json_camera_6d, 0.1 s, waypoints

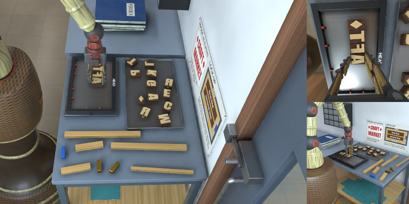R -266 -110 1561, -9 63 77, 99 0 12, 49. Base. Camera 1197, 9 -63 -77
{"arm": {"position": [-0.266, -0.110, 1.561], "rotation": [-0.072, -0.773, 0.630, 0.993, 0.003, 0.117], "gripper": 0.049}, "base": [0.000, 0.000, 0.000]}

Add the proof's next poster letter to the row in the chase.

{"arm": {"position": [-0.266, -0.109, 1.563], "rotation": [-0.073, -0.772, 0.631, 0.993, 0.004, 0.120], "gripper": 0.057}, "base": [0.000, 0.000, 0.000]}
